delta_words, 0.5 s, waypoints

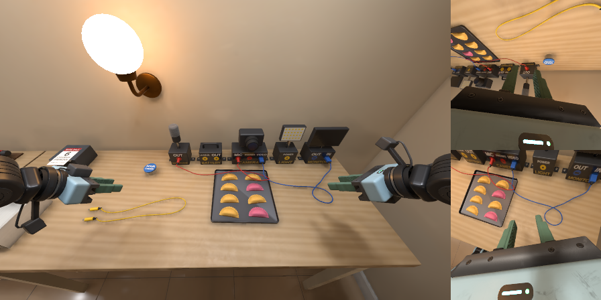R 332 363 267, -29 78 55, 88 -1 47, 40. L -330 368 262, 30 79 54, -88 1 48, 32. Base. Head 0 41. Camera 1382, 0 66 75, 100 0 0

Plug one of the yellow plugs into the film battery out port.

R right 0 L right 0 B500517500
